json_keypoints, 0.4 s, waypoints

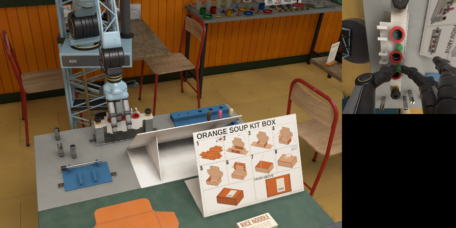R 518 164 919, 3 1 -100, 97 25 3, 7, tips 0 -18 174, 30 95 176, 0 12 177, -30 95 176. Base. Camera 1815 248 1786, -83 10 -55, 9 99 3
{"arm": {"points": [515.1, 162.7, 1038.9, 505.5, 160.8, 918.5, 531.2, 167.4, 919.3], "thumb": [0.0, -17.7, 173.5], "index": [30.3, 94.6, 176.0], "middle": [0.0, 12.1, 176.8], "ring": [-30.3, 94.5, 176.0]}, "base": [0.0, 0.0, 0.000]}

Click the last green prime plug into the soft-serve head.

{"arm": {"points": [515.0, 162.7, 1037.0, 509.2, 161.8, 916.8, 528.5, 166.8, 917.5], "thumb": [0.0, 0.6, 166.2], "index": [30.3, 94.8, 175.8], "middle": [0.0, -19.9, 159.8], "ring": [-30.3, 94.7, 175.9]}, "base": [0.1, 0.0, 0.000]}
